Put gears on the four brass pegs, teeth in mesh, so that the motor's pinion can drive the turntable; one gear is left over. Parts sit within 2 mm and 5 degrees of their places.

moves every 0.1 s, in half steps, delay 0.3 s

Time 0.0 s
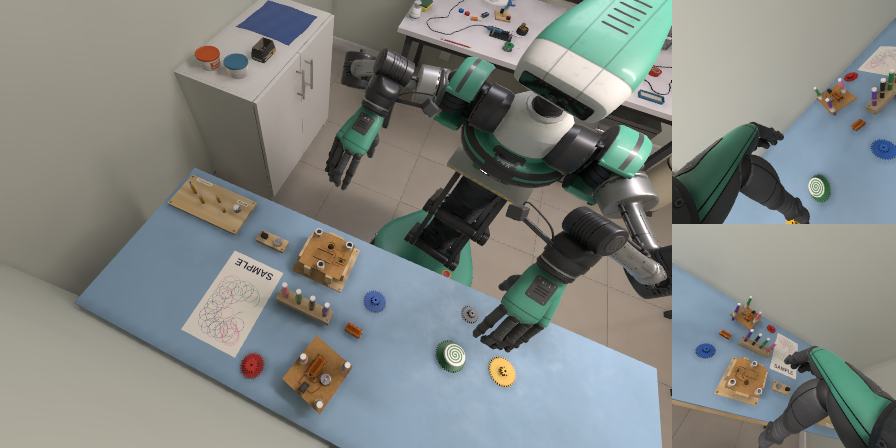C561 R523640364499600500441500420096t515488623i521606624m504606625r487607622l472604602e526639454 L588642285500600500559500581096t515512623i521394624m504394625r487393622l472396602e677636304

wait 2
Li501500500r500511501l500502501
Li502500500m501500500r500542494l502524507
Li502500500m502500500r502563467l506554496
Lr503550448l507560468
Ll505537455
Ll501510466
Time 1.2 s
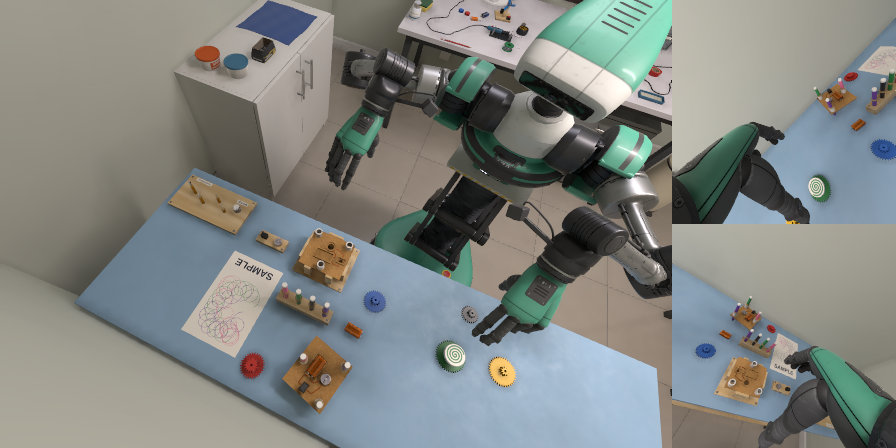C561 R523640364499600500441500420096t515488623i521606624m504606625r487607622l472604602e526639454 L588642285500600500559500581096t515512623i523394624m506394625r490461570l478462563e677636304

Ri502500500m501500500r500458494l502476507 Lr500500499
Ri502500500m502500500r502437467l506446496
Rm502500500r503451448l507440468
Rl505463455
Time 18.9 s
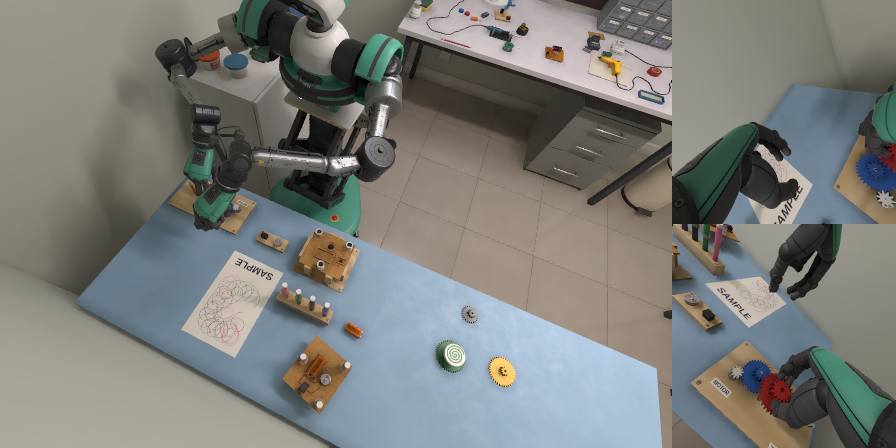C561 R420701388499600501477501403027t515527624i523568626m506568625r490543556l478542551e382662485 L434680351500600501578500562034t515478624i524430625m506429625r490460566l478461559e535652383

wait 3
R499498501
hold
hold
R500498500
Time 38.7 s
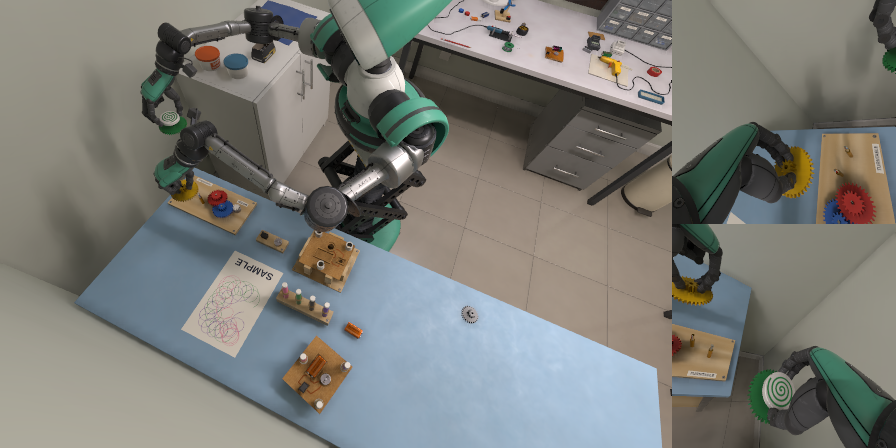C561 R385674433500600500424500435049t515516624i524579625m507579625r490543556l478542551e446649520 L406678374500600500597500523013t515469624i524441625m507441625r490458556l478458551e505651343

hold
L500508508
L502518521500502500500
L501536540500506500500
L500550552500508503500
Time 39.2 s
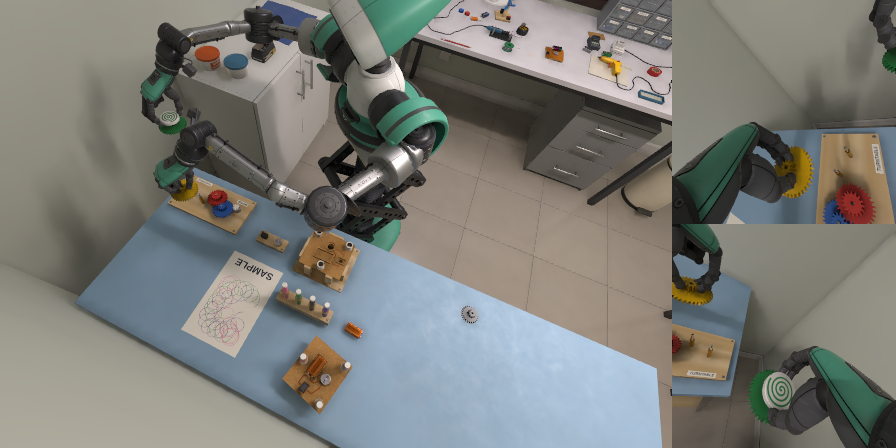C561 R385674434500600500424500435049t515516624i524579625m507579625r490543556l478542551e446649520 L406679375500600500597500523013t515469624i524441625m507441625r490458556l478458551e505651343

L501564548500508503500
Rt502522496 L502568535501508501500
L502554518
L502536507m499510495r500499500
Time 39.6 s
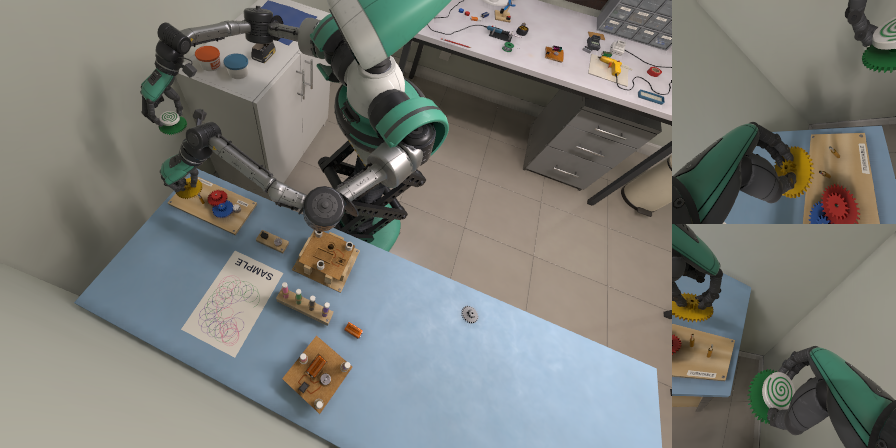C561 R385674434500600500424500435049t515516624i524579625m507579625r490543556l478542551e446649520 L406687383499600499598501518013t515469624i524441625m507441625r490458556l478458551e504657346

L501516501
hold
hold
hold
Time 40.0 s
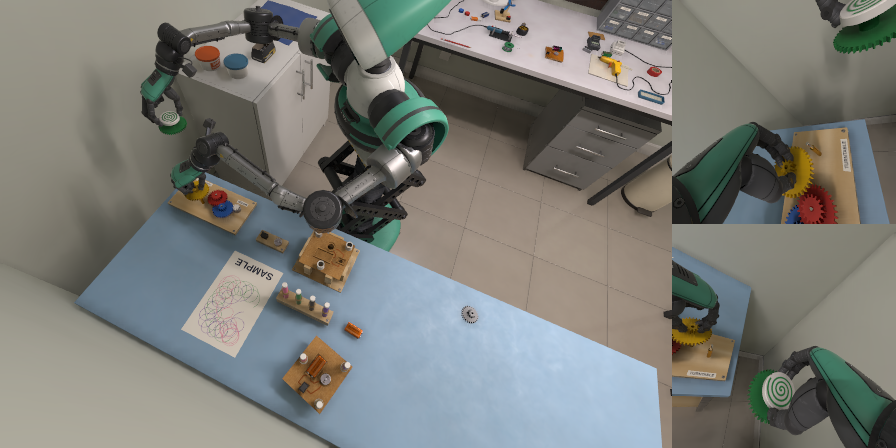C561 R385674434500600500424500435049t515516624i524579625m507579625r490543556l478542551e446649520 L406698386499600500599501516013t515469624i524441625m506441625r490458556l478458551e504661346

hold
hold
hold
L501498499
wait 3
L500500500
L499504499500502500500
L499508499
L500510500
L500510500
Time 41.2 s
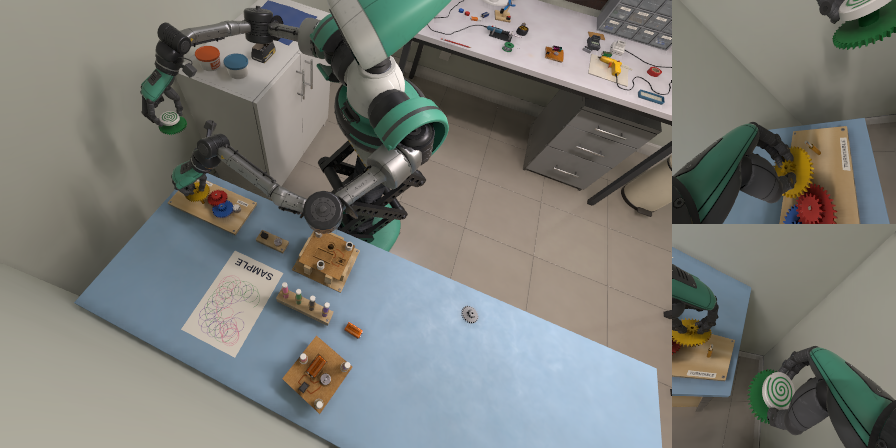C561 R385674434500600500424500435049t515516624i524579625m507579625r490543556l478542551e446649520 L406698386499600500599501515013t515469624i524441625m506441625r490457556l478458551e504661346

L500510500
L501510499
L501510499
L501510499
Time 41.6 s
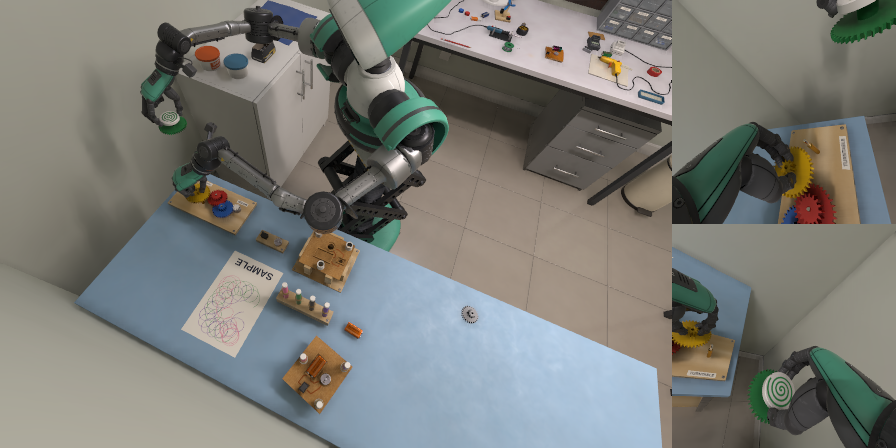C561 R385674434500600500424500435049t515516624i524579625m507579625r490543556l478542551e446649520 L406700386499600500599501515013t516469624i524441625m506441625r490457556l478458551e505662347

L501510499t500481494i499509497e501498499
L501510499e500498497
L501510499
L500512500
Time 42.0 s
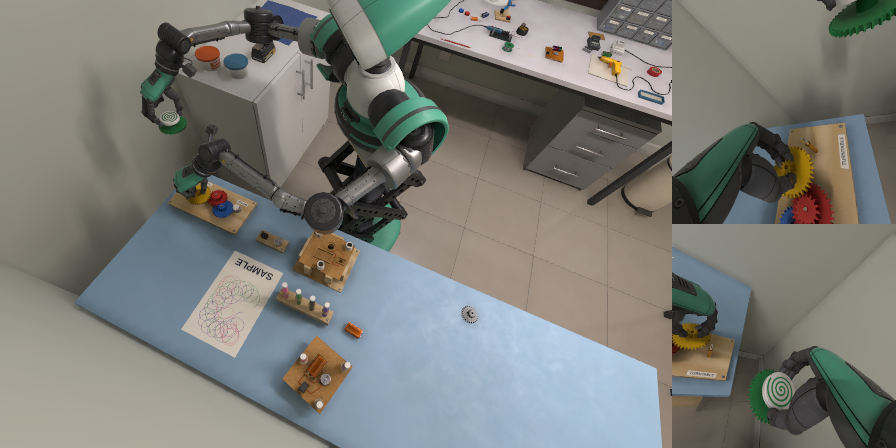C561 R385674434500600500424500435049t515516624i524579625m507579625r490543556l478542551e446649520 L406703386499600500599501515013t516469624i524441625m506441625r490457556l478458551e505663346

L499508499
L501506499
hold
hold
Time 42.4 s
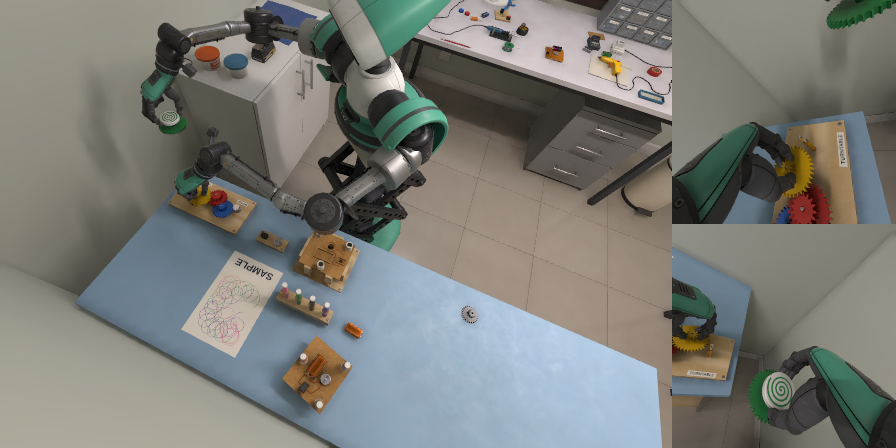C561 R385674434500600500424500435049t515516624i524579625m507579625r490543556l478542551e445649520 L406705386499600500599501515013t515469624i525441625m506441625r490457556l478458551e505663346

Lt500486496i498506498m500507497
Lt500495499i499502499m500503499
Lt500501500i500499500m500499500
Lt500501500i500499500m500499500
Lt500502500i500498500m500498500
L500498500t500502500i500498500m500498500
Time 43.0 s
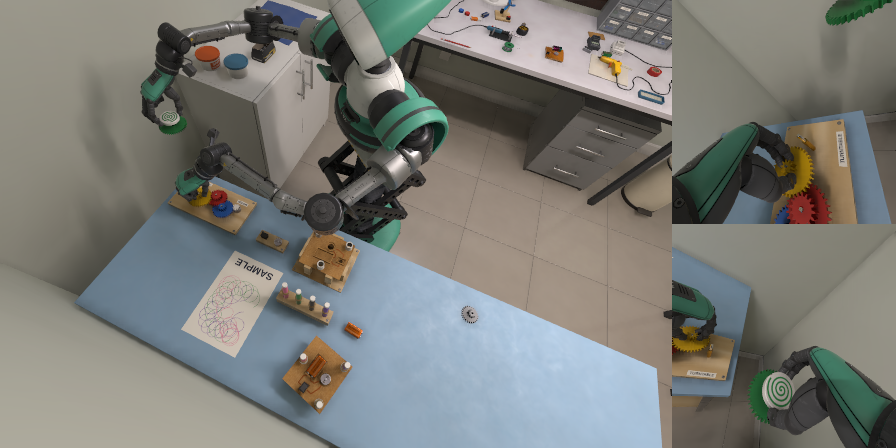C561 R385674434500600500424500435049t515516624i524579625m507579625r490543556l478542551e445649520 L406705386499600500599501515016t515470624i525440625m506440625r490457556l478458551e505664346

L500486500t500506500i500493500m500493500r500501501l500501501
R501500499 L501470499t499508500i500490500m500491500r500501504l500500503
R505502489 L507444493t500505500i499492500l500501504
R511506474 L517428485t500501500i499497500r500501507l501503504
R518514449 L537430466l501502504
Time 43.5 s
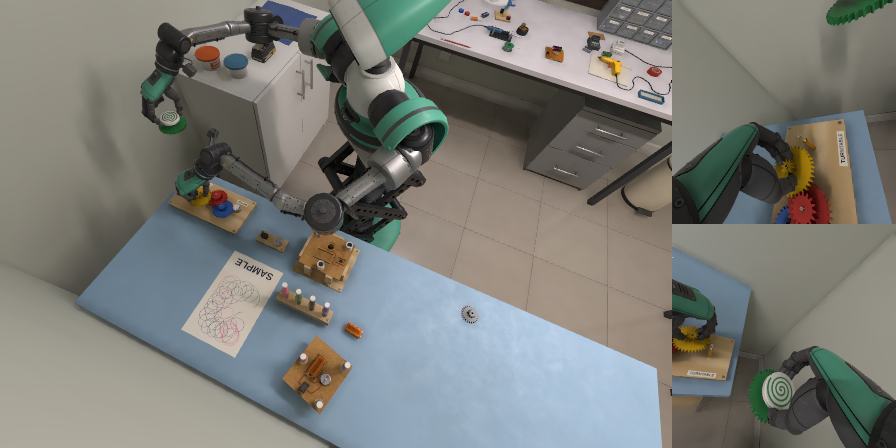C561 R385675434500600500424500435049t515516624i524579625m507579625r490543556l478542551e445649520 L406704386499600500599501515025t515475624i525434625m506435625r490458557l478459552e505663346

R526520426 L558444447501500499500t500499500r500501504l501501504e547478445
R533524410501498501500 L572454433r500500502e562480435
R536526404 L579460429500500497500
R537530403501498499500 L577466430r500500501
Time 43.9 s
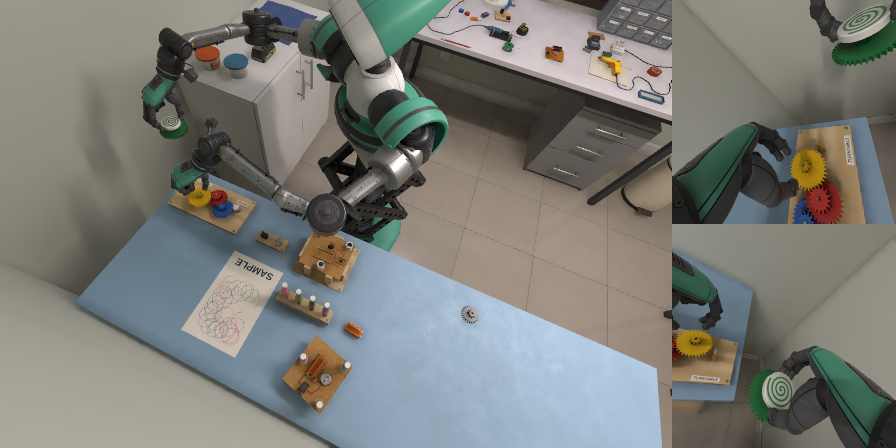C561 R388677426500600500424500435049t515516624i524579625m507579625r490543556l478542551e443651514 L412690381499600500599501515033t515477624i524429625m506430625r490460564l479461557e510658338

R534530409 L569468439
R526542426 L551476455
R520550447 L533486471500502497500
R511546471 L515492487
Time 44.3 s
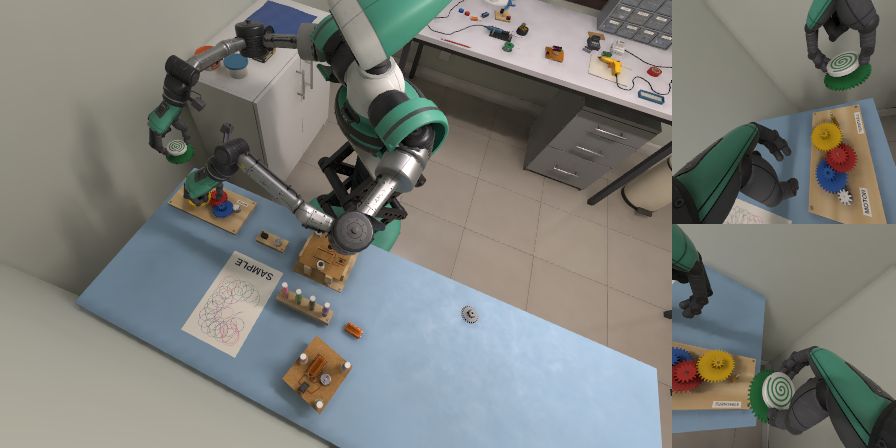C561 R396684404500600501425501434049t515516624i524579625m507579625r490543556l478542551e440653499 L429681365499600500599501515033t515477624i524429625m506429625r490460566l479461559e526655327

R504534487 L506498497
R500518497
hold
hold
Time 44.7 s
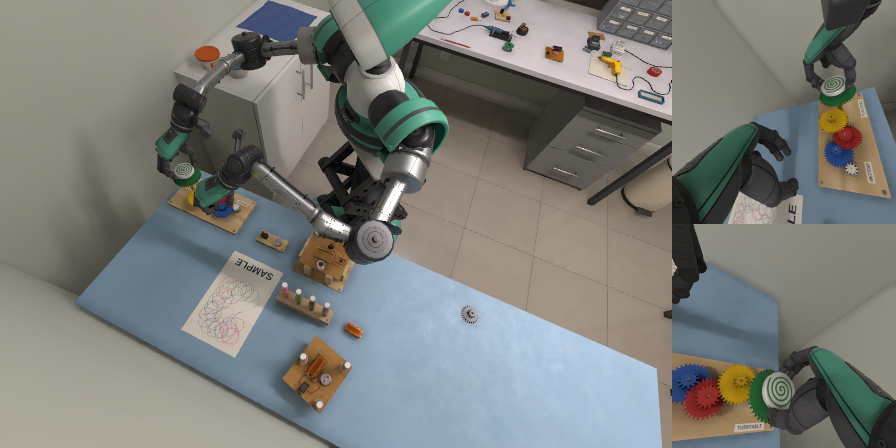C561 R399693396500600501425501434049t515516624i524579625m507579625r490543556l478542551e440656494 L434679361500600500599500514033t515477624i524429625m506429625r490460566l479461559e530655324

R501498501501500501500
hold
hold
hold
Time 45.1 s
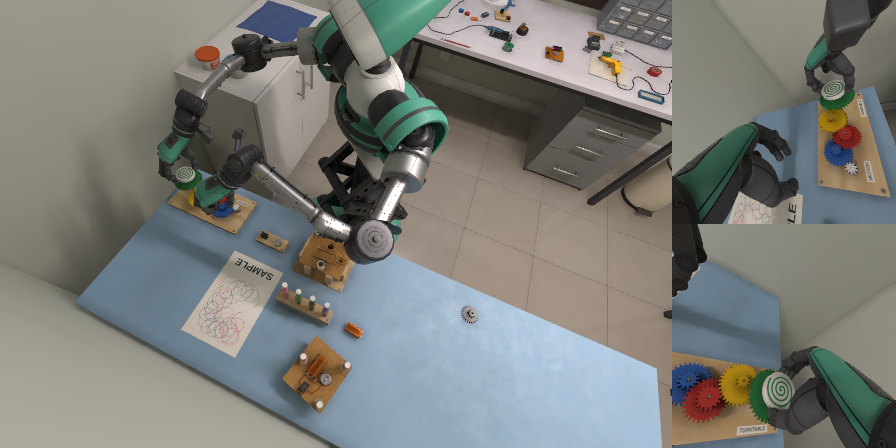C561 R399694396500600501425501434049t515516624i524579625m507579625r490543556l478542551e440657494 L434679361500600500599500514033t515477624i524429625m506429625r490460566l479461559e530655324

R500502500
R500506500
R500510500
R500510500
R500510500
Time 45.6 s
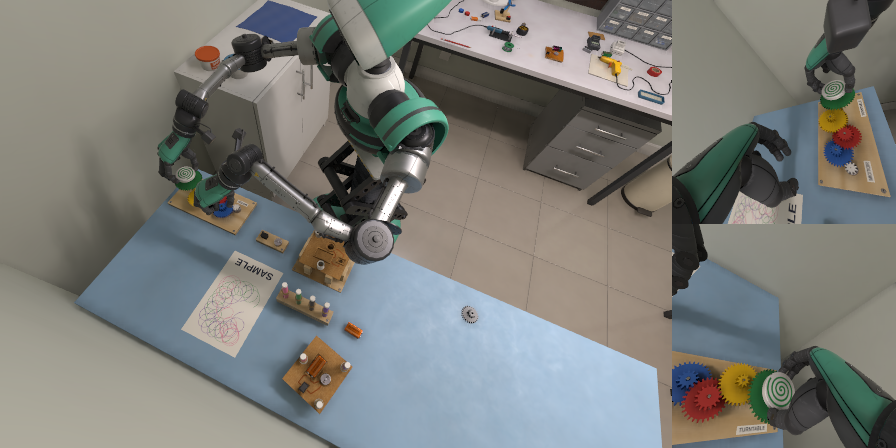C561 R399695396500600501425501434049t515516624i524579625m507579625r490543556l478542551e440657494 L434679361500600500599500514033t515477624i524429625m506429625r490460566l479461559e530655324

R500510500
R501510501
R501510501
R500510500
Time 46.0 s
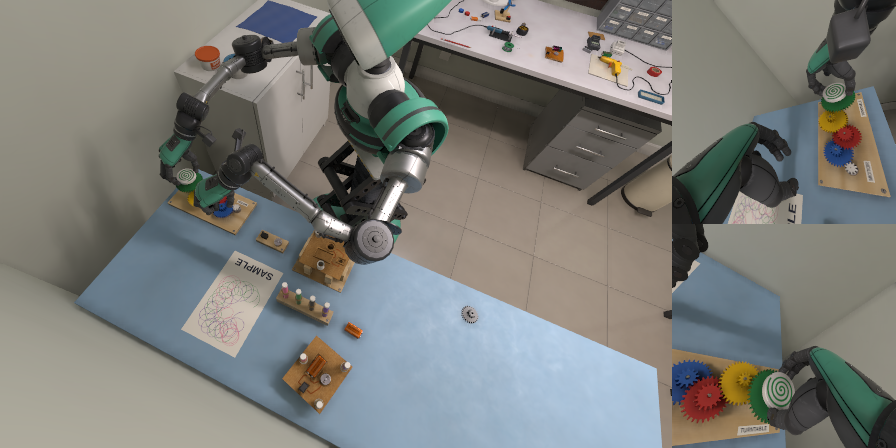C561 R399697396500600501425501434049t515516624i524579625m507579625r490543556l478542551e440658494 L434679361500600500599500514033t515477624i524429625m506429625r490460566l479461559e530655324

R500510500
R501508501
R501510501
R500510500
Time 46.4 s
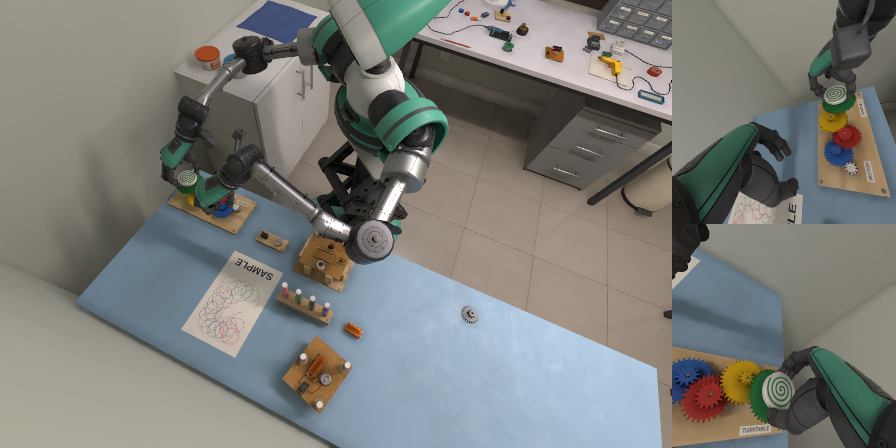C561 R399700396500600501425501434049t515516624i524579625m507579625r490543556l478542551e440659494 L434679361500600500599500514033t515477624i524429625m506429625r490460566l479461559e530655324

R500510500
hold
hold
Rt501511499i499495500m500494499
